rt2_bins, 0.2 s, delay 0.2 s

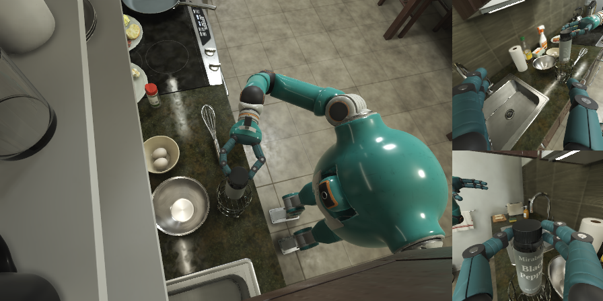R 447 -97 327, 42 91 -2, 91 -42 1, 44, tips 0 -30 145, 12 29 146, -12 31 146. L 342 265 393, 73 -60 -32, -68 -66 -31, 126, tips 0 75 145, 12 -74 147, -12 -74 147. Camera 569 113 1011, -14 -37 -92, -97 25 4

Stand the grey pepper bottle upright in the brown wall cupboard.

0 138 124 165 129 127 106 197 128 128 128 128 128 128 128 128 128 128 128 128 128 128 128 0 128 128 128 128 128 128 128 128 128
